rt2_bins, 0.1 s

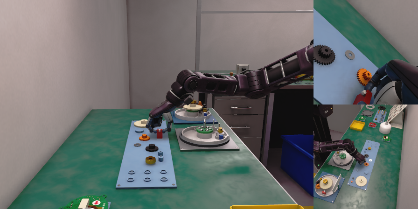R 575 -226 23, 0 0 -100, 98 18 0, 8, tips 14 24 91, 15 52 92, 5 36 56, -8 33 51, -18 33 46. Base. Camera 445 591 332, 16 -96 -24, -99 -16 -1

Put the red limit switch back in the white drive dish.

0 124 125 134 128 128 128 255 128 128 128 128 128 128 128 128 128 128 128 128 128 128 128 128 128 128
